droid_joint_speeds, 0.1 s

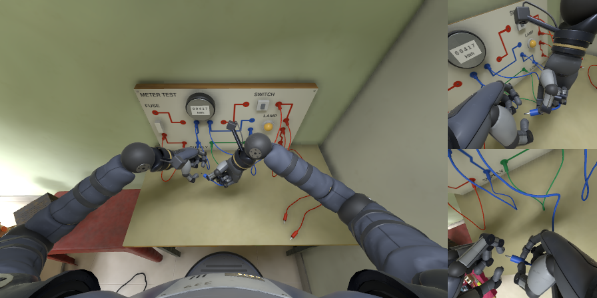R joints 38 25 -55 112 64 -82 120, 392 55 183, -38 83 -40, 43 -22 -87, 1, tips 18 34 106, 20 56 108, 7 45 63, -10 42 56, -22 42 51. L joints 24 44 -39 130 48 -69 42, 416 79 199, -15 -36 -92, -92 40 -1, 16, tips 17 -25 106, 17 -69 107, 7 -43 74, -10 -40 66, -21 -39 59. Torso joints 750. Base. Head 0 52. Camera 126 0 694, 62 0 -78, 0 -100 0

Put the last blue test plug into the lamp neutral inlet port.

[-0.01, 0.14, 0.04, 0.23, -0.21, -0.10, 0.36, 1.00, 0.000, 0.000, 0.000, 0.000, 0.000, 0.000, 0.000, 0.000, 0.000, 0.000, 0.000, 0.000, 0.000, 0.000, 0.000, -0.54, 0.48, 0.50, 0.02, 0.19, 0.77, 0.00, 0.83, 0.000, 0.000, 0.000, 0.000, 0.000, 0.000, 0.000, 0.000, 0.000, 0.000, 0.000, 0.000, 0.000, 0.000, 0.000, 0.000, 0.000, 0.000, 0.00, 0.00, 0.00]
